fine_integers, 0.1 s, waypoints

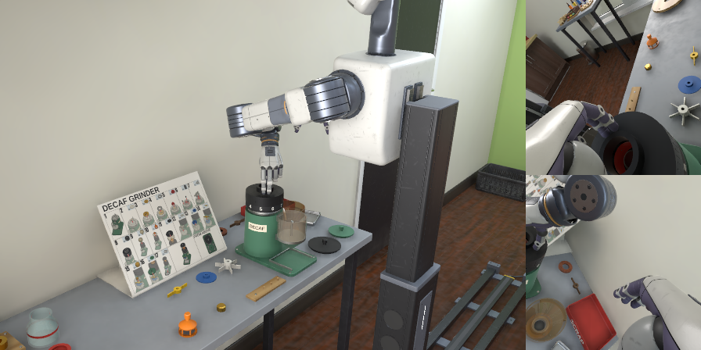R 450 -300 396, 0 0 -100, 87 50 0, 96, tips 15 -12 123, 21 106 124, 4 106 125, -13 107 122, -28 104 102. L 448 -27 254, -1 0 -100, 67 -74 0, 69, tips 15 -5 124, 24 -88 125, 7 -88 126, -10 -41 64, -21 -39 58. Base. Camera -642 1353 961, 58 -73 -36, -77 -63 3
45033,-30010,39585,-15686,-27206,-2,9600,1499,-1209,12305,2111,10568,12423,395,10635,12531,-1255,10673,12161,-2810,10441,10220,44795,-2723,25363,29276,11324,-112,6880,1537,-463,12439,2374,-8839,12533,662,-8848,12551,-982,-4065,6396,-2122,-3897,5815,0,0,0

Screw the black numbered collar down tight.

45088,-30024,39608,-15729,-27286,-43,9600,1492,-1200,12307,2113,10562,12425,393,10631,12533,-1256,10666,12164,-2809,10436,10223,44795,-2707,25551,28018,14131,-117,6901,1530,-461,12441,2375,-8817,12534,654,-8938,12552,-984,-4054,6526,-2082,-3864,5941,4,-8,0
